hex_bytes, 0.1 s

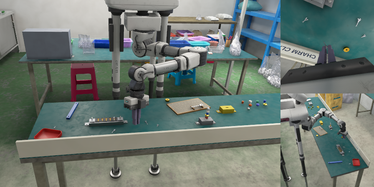R 3 577 876, 1 98 -19, 75 12 65, 6. Base. Camera 1502, 2 44 90, 100 -4 0

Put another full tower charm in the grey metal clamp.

8AB8177C2811815572F60800800800
